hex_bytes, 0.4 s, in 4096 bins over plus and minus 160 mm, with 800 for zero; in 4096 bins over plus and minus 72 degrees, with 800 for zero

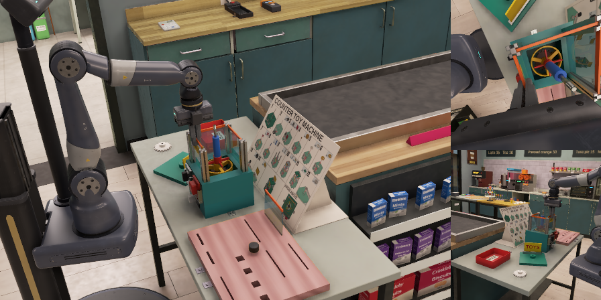R -147 785 1440, 0 100 0, 94 0 35, 3. Base. Camera 1805, -4 50 87, 100 7 0

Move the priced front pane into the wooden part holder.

8047FA452800800800FF9800800800
